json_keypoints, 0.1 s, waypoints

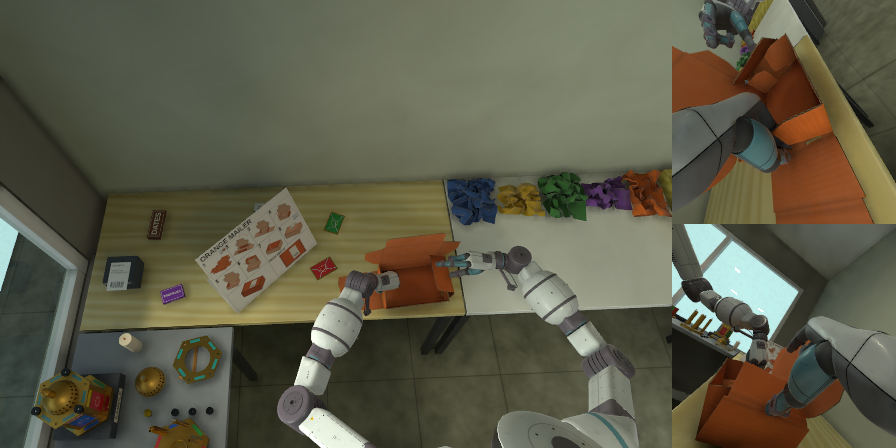R 727 -119 938, 16 81 -57, 12 56 82, 66, tips 22 2 155, 21 123 154, 9 54 93. L 761 112 825, 33 4 -94, -10 100 1, 0, tips 18 -47 152, 25 -63 155, 9 -56 78. Base. Camera 130 401 2578, 47 -8 -88, -20 -98 -1
{"right": {"points": [707.7, -216.2, 1006.1, 722.2, -143.4, 902.5, 732.3, -95.5, 973.1], "thumb": [21.9, 2.1, 154.8], "index": [21.4, 122.9, 154.2], "middle": [8.6, 54.0, 92.9]}, "left": {"points": [721.9, 106.9, 938.0, 760.0, 121.5, 824.7, 761.9, 101.5, 824.6], "thumb": [18.2, -47.4, 152.3], "index": [25.2, -63.4, 154.8], "middle": [8.7, -56.4, 77.6]}, "base": [0.0, 0.0, 0.000]}

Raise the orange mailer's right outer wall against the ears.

{"right": {"points": [710.2, -211.5, 987.9, 723.5, -141.6, 876.6, 736.1, -83.2, 969.7], "thumb": [21.0, -23.1, 148.4], "index": [21.4, 122.9, 154.1], "middle": [8.6, 54.2, 92.4]}, "left": {"points": [724.3, 107.3, 924.6, 760.6, 121.4, 810.7, 762.1, 101.4, 810.4], "thumb": [24.6, -76.0, 140.4], "index": [31.1, -34.2, 140.9], "middle": [8.7, -55.5, 78.3]}}
